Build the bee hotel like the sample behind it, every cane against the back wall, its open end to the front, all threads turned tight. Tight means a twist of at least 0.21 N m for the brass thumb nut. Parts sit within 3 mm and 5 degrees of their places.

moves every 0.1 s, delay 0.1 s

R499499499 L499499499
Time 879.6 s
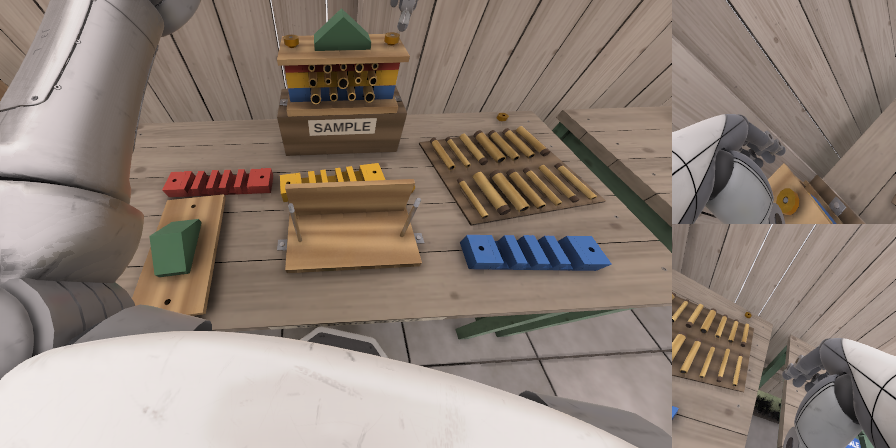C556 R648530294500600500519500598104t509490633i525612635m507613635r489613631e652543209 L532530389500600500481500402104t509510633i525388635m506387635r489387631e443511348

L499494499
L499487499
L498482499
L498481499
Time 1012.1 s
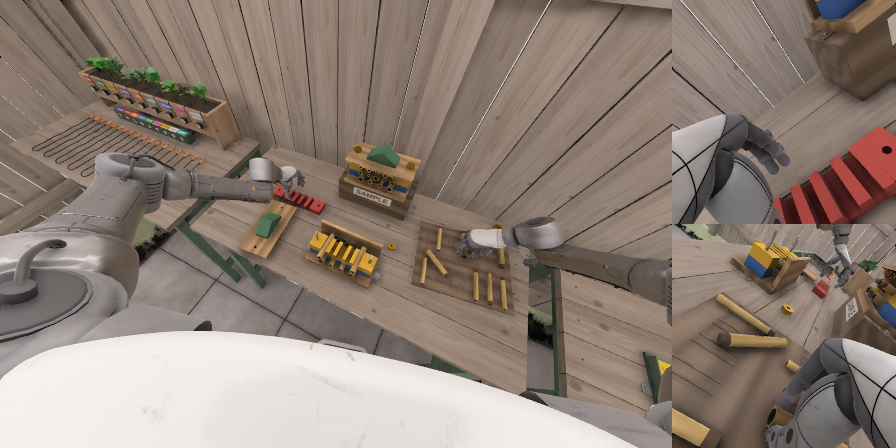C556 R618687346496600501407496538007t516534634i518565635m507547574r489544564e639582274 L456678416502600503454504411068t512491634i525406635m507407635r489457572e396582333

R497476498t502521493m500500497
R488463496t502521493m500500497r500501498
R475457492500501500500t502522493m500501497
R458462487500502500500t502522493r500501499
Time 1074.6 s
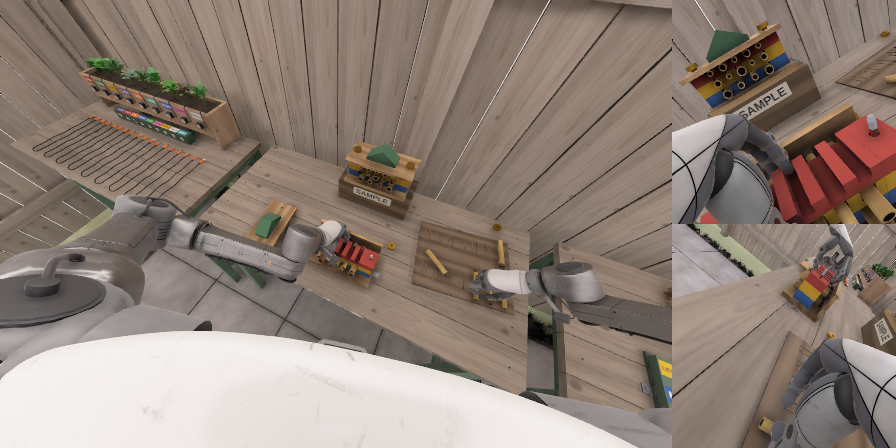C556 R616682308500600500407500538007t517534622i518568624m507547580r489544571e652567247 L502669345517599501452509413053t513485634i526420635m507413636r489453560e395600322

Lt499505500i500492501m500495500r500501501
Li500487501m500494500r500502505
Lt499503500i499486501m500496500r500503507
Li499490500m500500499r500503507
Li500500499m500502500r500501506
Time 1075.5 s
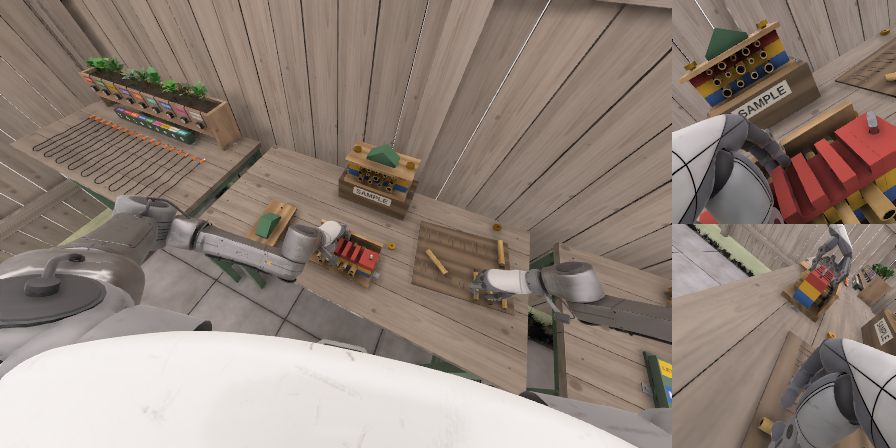C556 R616682308500600500407500538007t517534622i518568624m507547580r489544571e652567247 L502669345516599501452509413064t512489634i525408636m507410636r489457571e395600322

L499499499m500499500
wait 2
R500506499 L499488499
R501514499 L497477500500498500500
R500518499 L489474504500493501500
R500517499t500502500i500498500 L480479508500487502500e492490502
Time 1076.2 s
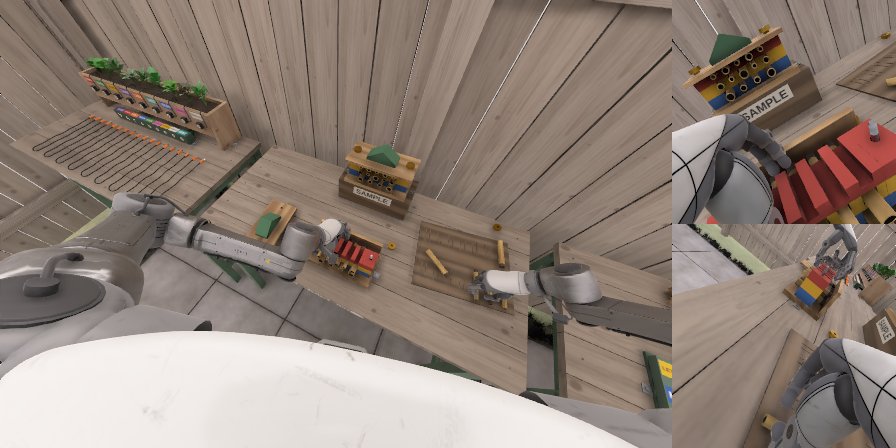C556 R616685308500600500407500537007t517534622i518568624m507547580r489544571e651569247 L502665345516599501453509412063t512489634i525409635m507409636r489457571e395598323

R499510499t501505500i501495500 L474487511500482502500e492495498
Rt501505500 L471495512500480502500e493501494
Rt501505500i501494500 L470499512501480502500e493503492
Rt501505500i500494500 L471500512501480502500e495503494
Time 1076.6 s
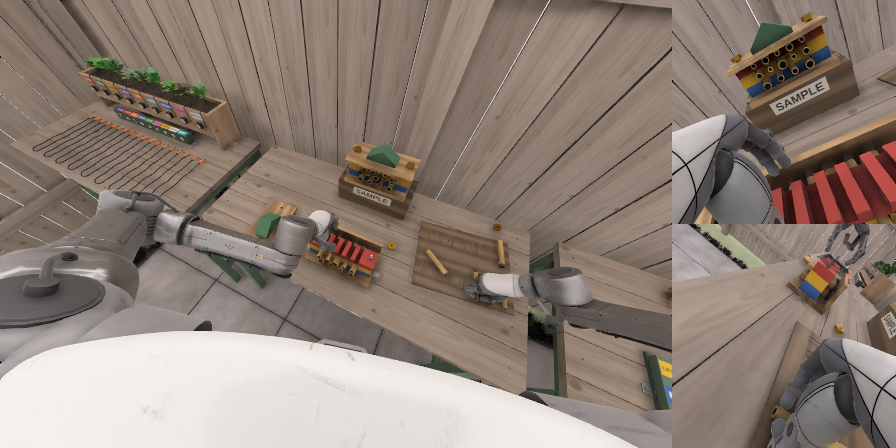C556 R616689308500600500407500538002t517537623i519564624m507547580r489544571e650573248 L492659350513599504474507404063t512489634i525409635m507409636r489457571e391596322

Rt500502500i500497500 L471500513500480502500
Rt500504498i500496497 L471500513499480502500
Rt500505497i501495496m500500498r500500498 L471500513499480502500
Rt501508497i501493496m500500496r500500497 L471500513500480502500m500501500
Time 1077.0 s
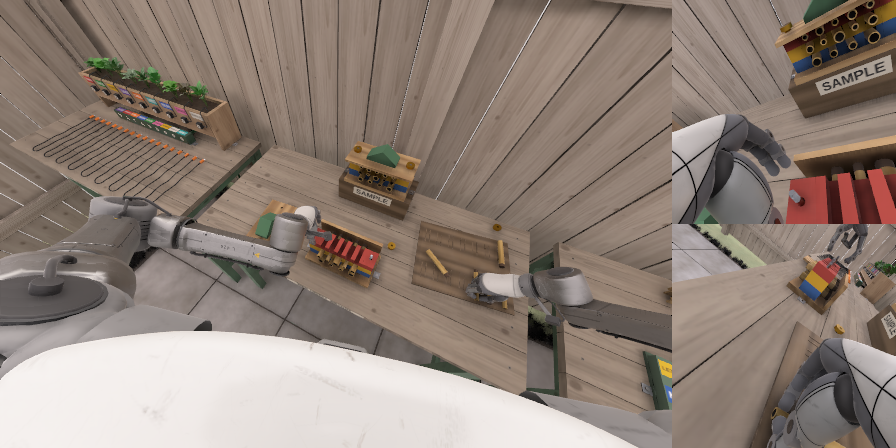C556 R616689308500600500407500538000t518539623i519562625m507547580r489544571e650573248 L481659355510599507502507400063t512489634i525409635m507409636r489457571e388597319

Rt501508497r500500497 L470500513500479502500e499501498
Rt501509497i502492497m500500497r500500497 L470500513499479502500
Rt501510497i502491497m500500497r500500497 L471500514499480502500
Rt501510497i502490496m500500497r500500497 L471500513499480502500
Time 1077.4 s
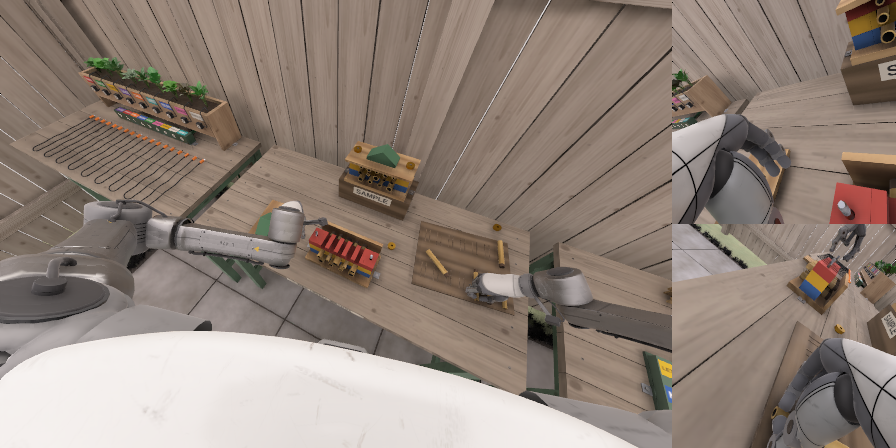C556 R616689308500600500407500538000t518539622i519562624m507547576r489544568e650573248 L469659361505600508530506405063t512489634i525409635m507410636r489457571e387598317

Rt501511496m500500497r500500497 L471499513499480502500
Rt501511496i501490495m500500497r500501497 L471499513499480502500e501500501
Rt501511496m500500497r500501497 L471500513499480502500e501499502
Rt501511496m500500497 L471500514499480502500e502500502
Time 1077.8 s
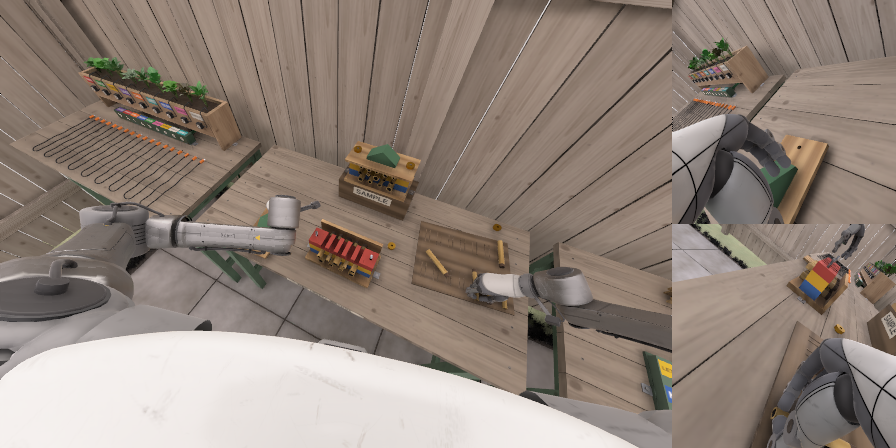C556 R616689308500600500407500538000t518540623i520562624m507547572r489544564e650573248 L457659367501600507556505417063t512489634i525409635m507410636r489457571e386598316

Rt501511496m500501497r500501498 L471500514499480501500e502501501
Rt501511496 L471499514499480501500
Rt501511495m500501499r500501499 L471499513499480501500
Rt501512495m500501499r500501499 L471500513498480501500
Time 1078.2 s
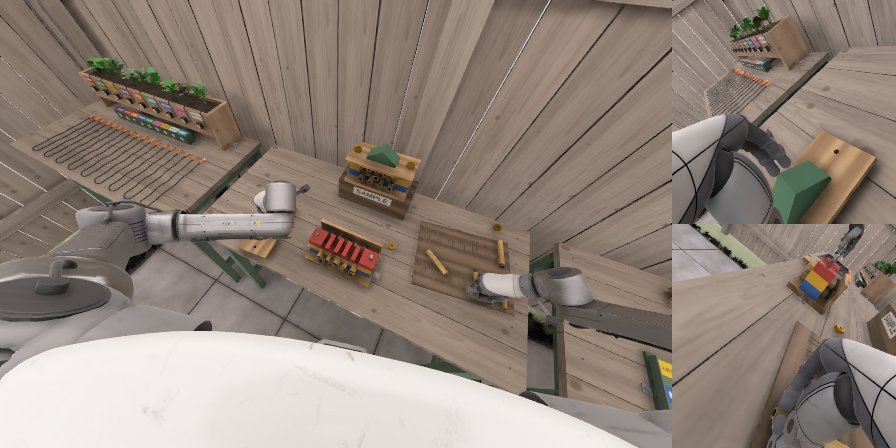C556 R616689308500600500407500538000t518539623i519561624m507548568r489545561e650573248 L445659373498600505577504437063t512489634i525409635m507410636r489457571e386598316

Rt501512495 L473507512498481501500
Rt501511496 L476515511499484501500
Rt501511496 L484522506500490501500e507507500
Rt501511496 L493524502e507507500
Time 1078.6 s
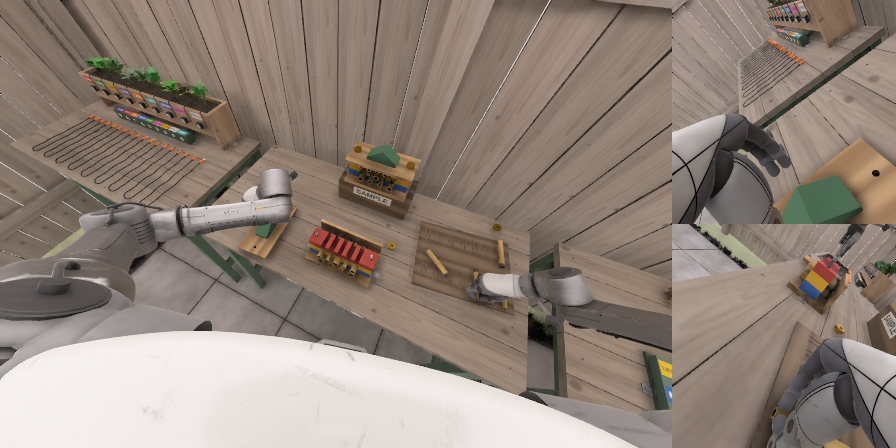C556 R616689308500600500407500538000t518539623i519562624m507549567r489546560e650573248 L434662378497600501591504459063t512489634i525409635m507410636r489457571e387600316

Rt501512495 L499516499
Rt501512495
Rt501512495
Rt501512495
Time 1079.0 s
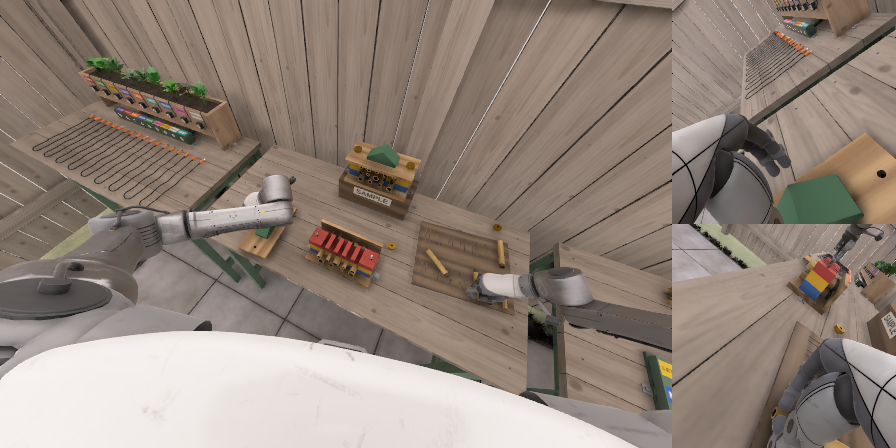C556 R616689308500600500407500538000t518540623i519562624m507549567r489546560e651573248 L432669378496600501593504462063t512489634i525409635m507410636r489457571e389602315

Rt501512495
Rt501512495
Rt501512495
Rt501512495
Rt501512495
Rt501512495 L500499500
Rt501512495
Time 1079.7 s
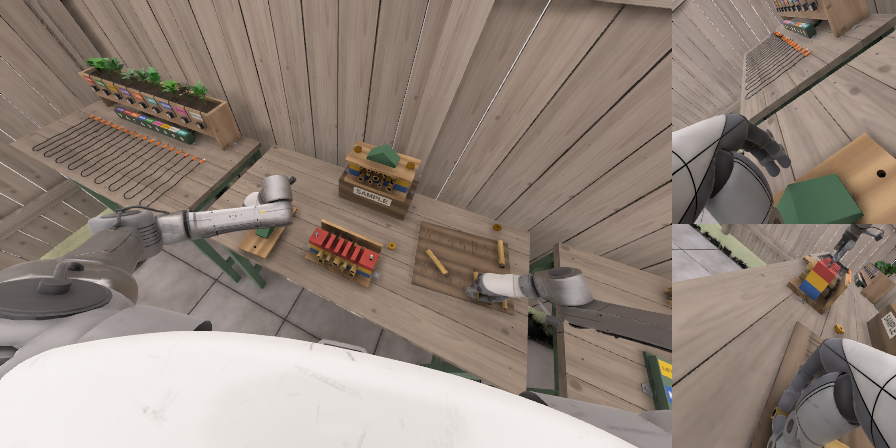C556 R616689308500600500407500538000t518540623i519562624m507549567r489546560e651573248 L432669378496600501592504462063t512489634i525409635m507410636r489457571e389602315

Rt501512495
Rt501512495
Rt501512495
R499494499t501512495
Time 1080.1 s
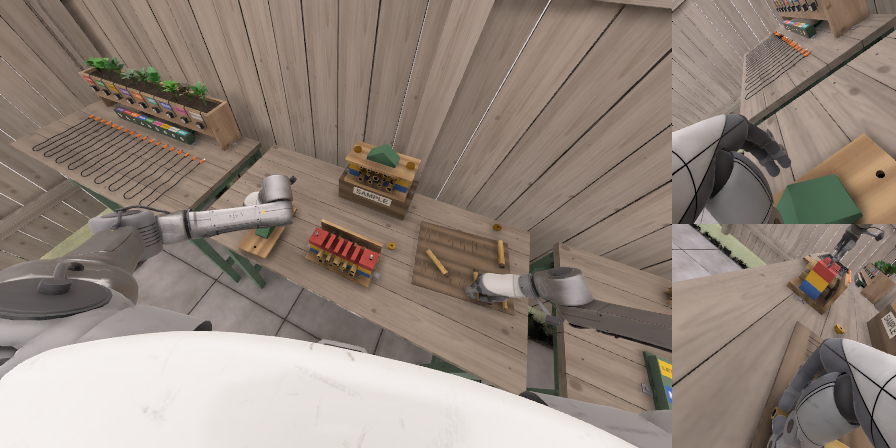C556 R616689308500600500407500538000t518540623i519562624m507549567r489546560e651573248 L432669379496600501592504462063t512489634i525409635m507410636r489457571e389602315

R499483499t501512495
R493470501t501512495
R482459504t501512495
R467458508500501500500t501512495
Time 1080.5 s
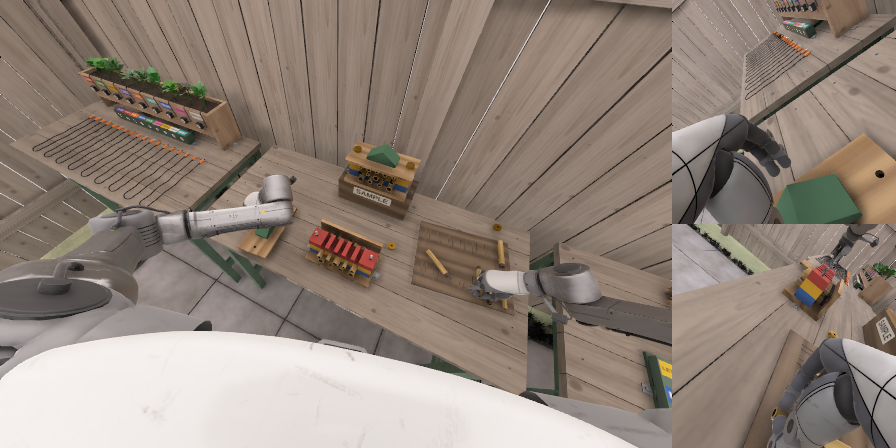C556 R615681308500600500407500538000t518540623i519562624m507549567r489546560e652568247 L432669379496600501592504462063t512489634i525409635m507410636r489457571e389602315

R452466512500502500500t501512495
R442474515500503500500t501512495
R439476516500503501500t501512495
R439476516500503501500t501512495
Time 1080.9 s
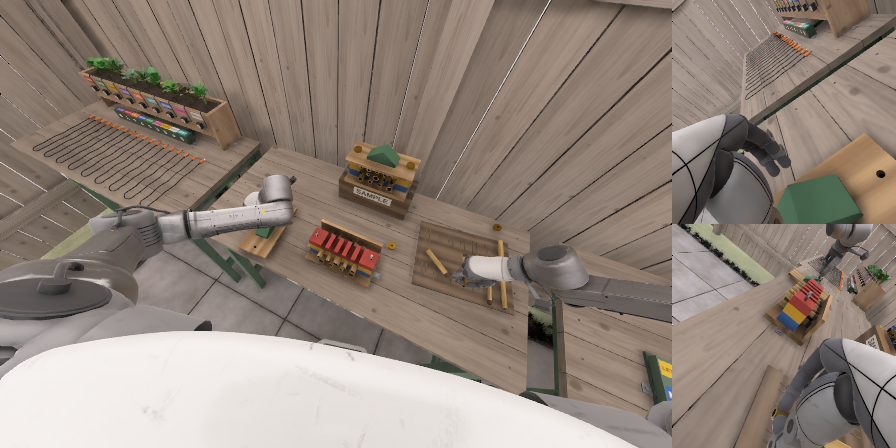C556 R595668314501600500409501541000t518540623i519562624m507549567r489546560e652558253 L432669379496600501592504462063t512489634i525409635m507410636r489457571e389602315

R439477515500503501500t501512495
R439477514500503501500t501512495
R438478514500503500500t501512495
R437480515500502500500t501512495
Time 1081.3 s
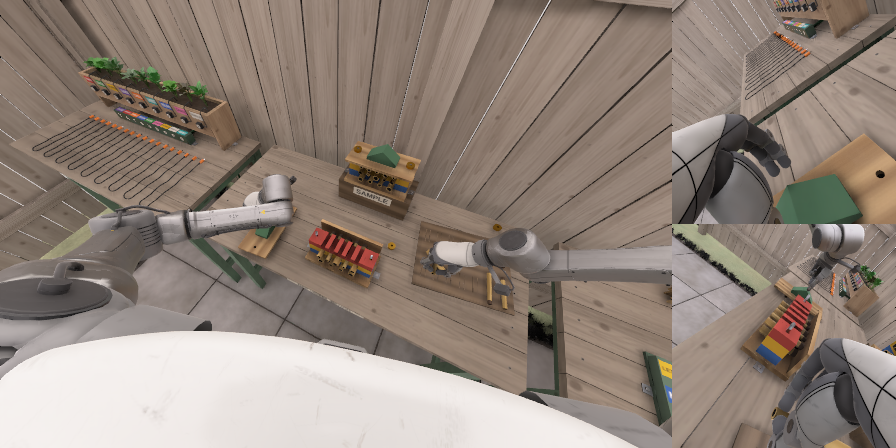C556 R570659320500600500411500545000t518540623i519562624m507549567r489546560e646551273 L432669379496600501592504462063t512489634i525409635m507410636r489457571e389602315

R437483515500502500500t501512495
R437487514500502500500t501512495
R436490513t501512495
R436493513500501500500t501512495
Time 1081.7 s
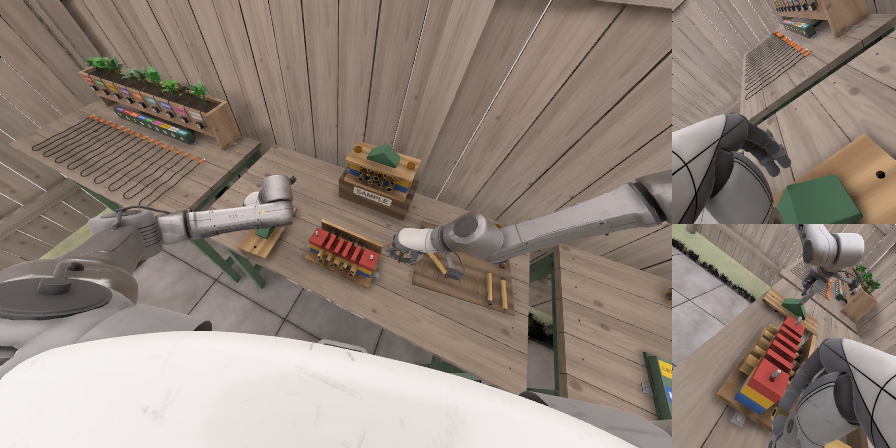C556 R544653326500600500412500548000t518540623i519562624m507549567r489546560e629542299 L432669378496600501593504462063t512489634i525409635m507410636r489457571e389602315

R436495513t501512495
R436497513501501501500t501512495e439499539
R436498513501501501500t501512495e438501533
R435499513t501512495e438501528
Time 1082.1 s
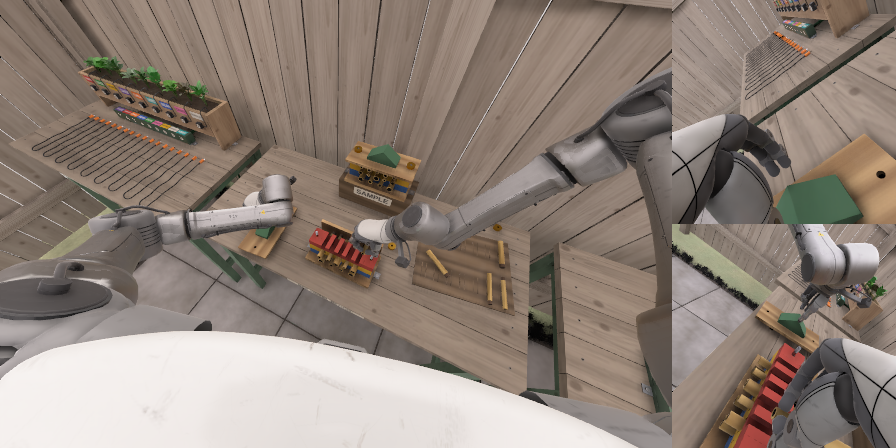C556 R517652332500600499413500549000t518540623i519562624m507549567r489546560e605540319 L433669378496600501593504462063t512489634i525409635m507410636r489457571e389602315

R436498513501501500500t501512495
R441505512t501512495
R451519510501501501500t501512495
R467527507t501512495
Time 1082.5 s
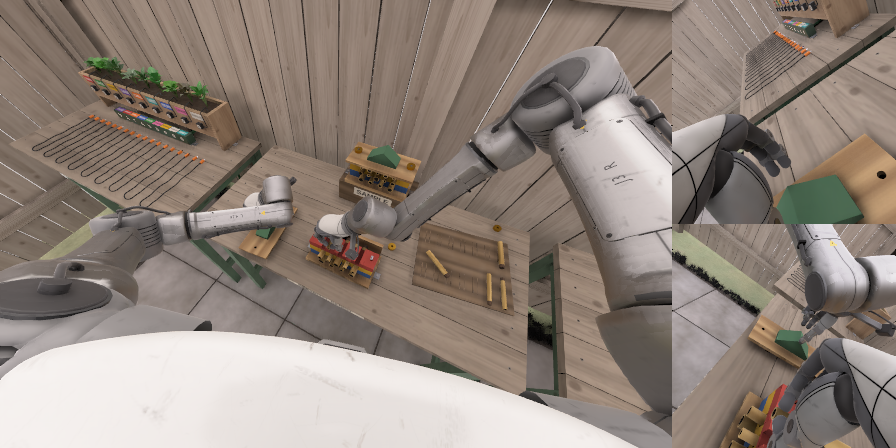C556 R492654338501600499413501550000t518540623i519562624m507549567r489546560e579541329 L433670378496600501593504462063t512489634i525409635m507410636r489457571e390602315

R485528503t501512495
R497521500t501512495e497525499
R501510499t501512495e498511500
Rt501512495e499503500
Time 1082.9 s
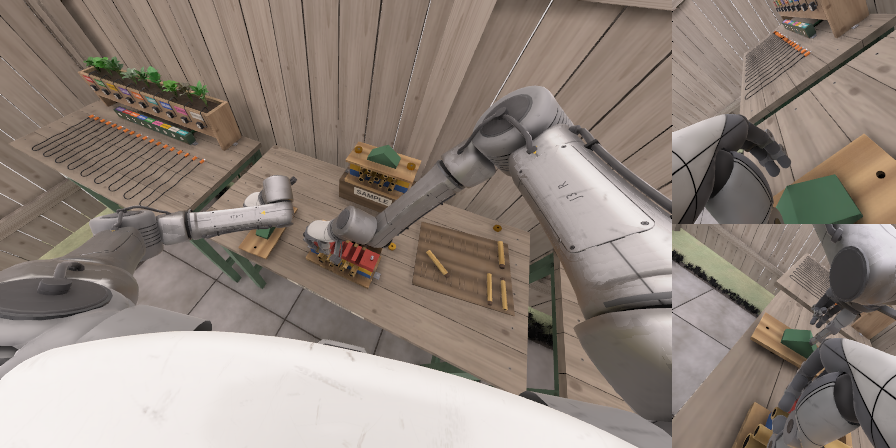C556 R485664339500600500413500550000t518540623i519562624m507549567r489546560e571552329 L433669378496600501592504462063t512489634i525409635m507410636r489457571e390602315

Rt501512495
Rt501512495
R503503499499501500500t501512495
R504506500498503501500t501512495
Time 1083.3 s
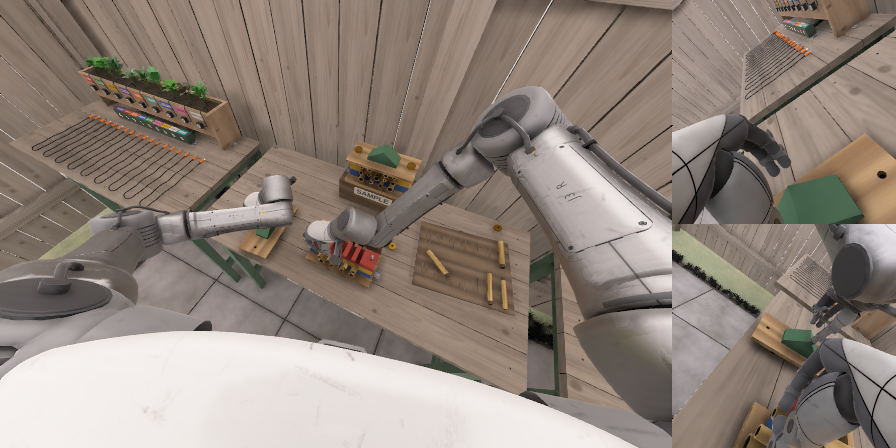C556 R485664339500600500414500550000t518540623i519562624m507549567r489546560e571552330 L433669378496600501593504462063t512489634i525409635m507410636r489457571e390602315

R505509502498503501500t501512495
R505509504t501512495
R504506505t500506498i501495498
Rt500499500i500500501
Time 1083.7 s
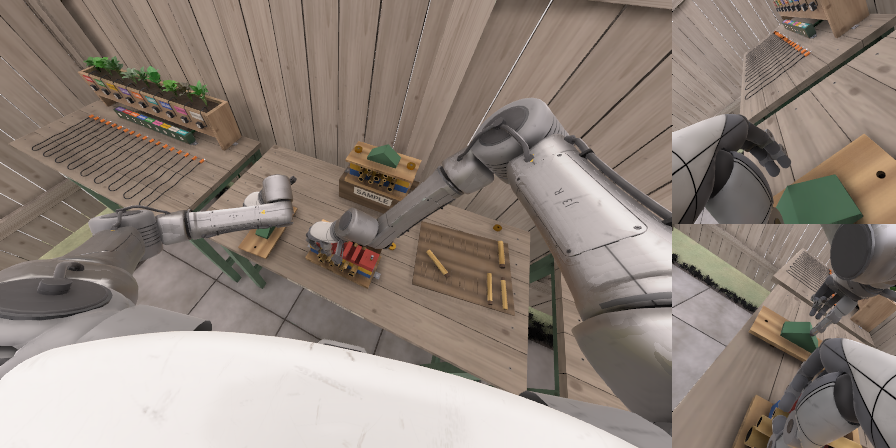C556 R487668341499600498415500553000t518540623i519561624m507549567r489546560e572556329 L433669378496600501592504462063t512489634i525409635m507410636r489457571e390602315

Ri500501500
Rt500499500i500501500
Rt500499500i500502500
Rt500498500i500502500
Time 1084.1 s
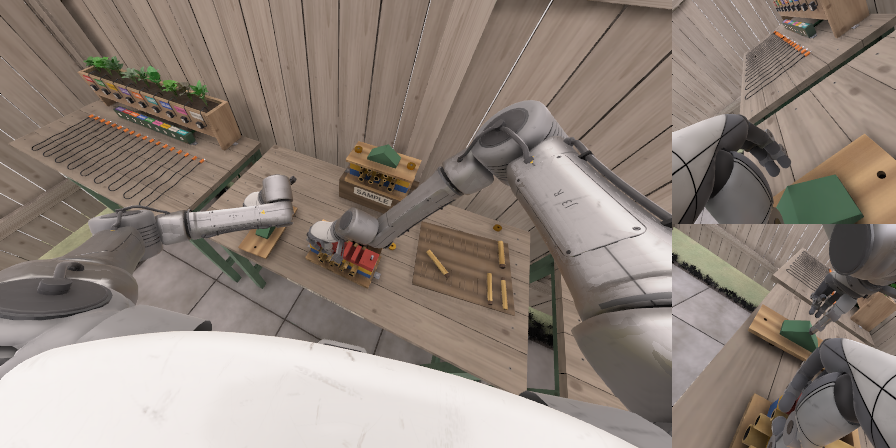C556 R487668341499600498415500553001t518538623i519562624m507549567r489546560e573557329 L433669378496600501593504462063t512489634i525409635m507410636r489457571e390602315

Rt499495500i499505500m500499504r500499504
Rt499496499m500499506r500499506
Rm500500506r500499506
Rm500500507r500499506
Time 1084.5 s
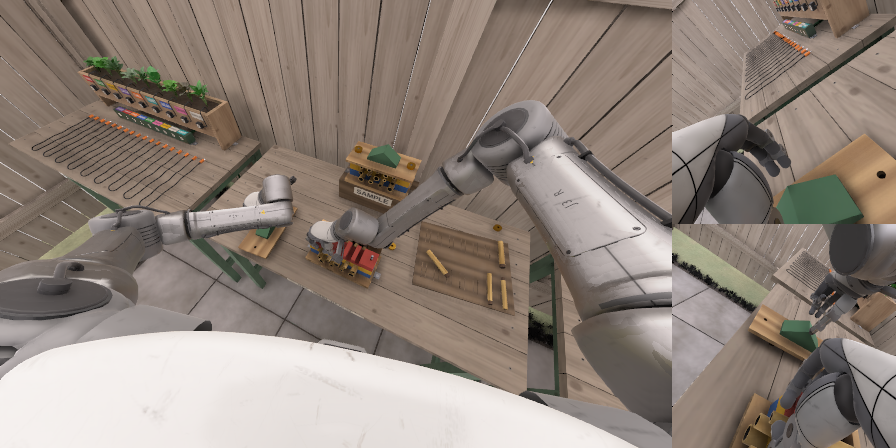C556 R487668341499600498415500553007t517534622i518567624m507548572r489545565e573557329 L433669378496600501593504462063t512489634i525409635m507410636r489457571e390602315

Ri500500499m500499506r500499505
Rr500499504
Rm500500502
Rm500500502
hold
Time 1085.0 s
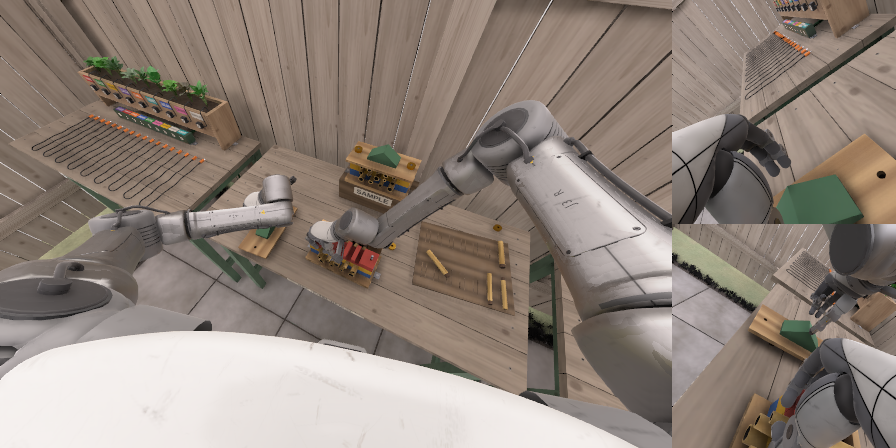C556 R487668341499600498415500553007t517534622i518568623m507547579r489544571e573557329 L433669378496600501593504462063t512489634i525409635m507410636r489457571e390602315

hold
hold
R502499498
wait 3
R500501498504499498500
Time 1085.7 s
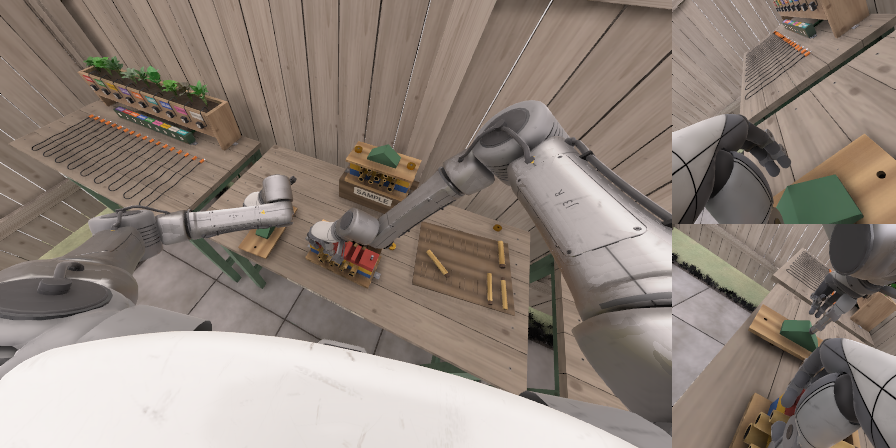C556 R487668341499600498415500553007t517534622i518568623m507546580r489544571e573557329 L433669378496600501593504462063t512489634i525409635m507410636r489457571e390602315

R500504498508498496500
R500505497510498494500
R500504498510498495500
R500502498507499496500e493504500
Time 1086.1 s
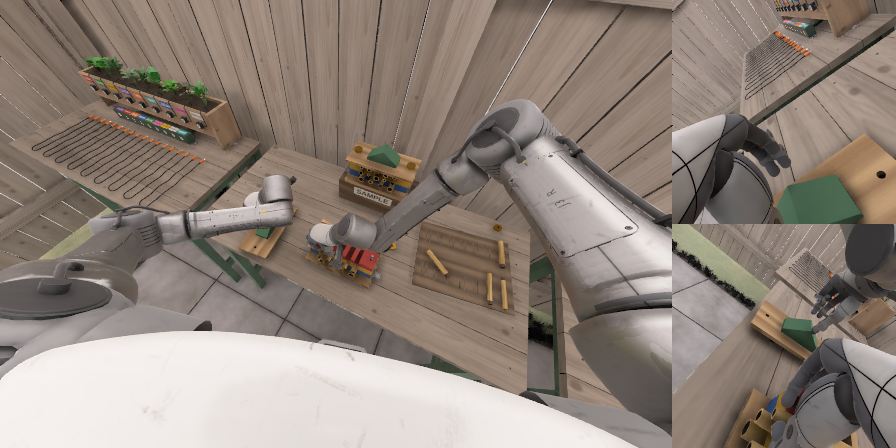C556 R487670341504600507414500551007t517534622i518568623m507546580r489544571e569556329 L433669378496600501593504462063t512489634i525409635m507410636r489457571e390602315

hold
hold
Rt500501500i500499500
R501499499t501504500i501495500
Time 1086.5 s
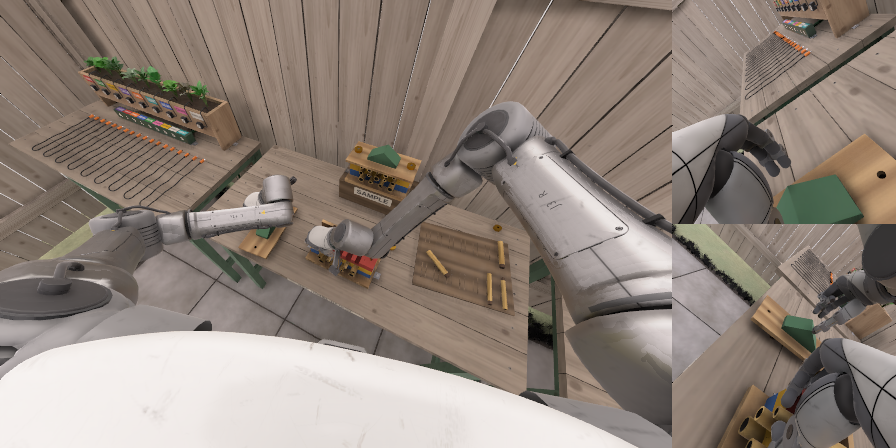C556 R488671341507599513414500550007t517534622i518568623m507546580r489544571e567558330 L433669378496600501593504462063t512489634i525409635m507410636r489457571e390602315

hold
Rt501504500i501495500
Rt501504500i500495500
Rt500502500i500498499
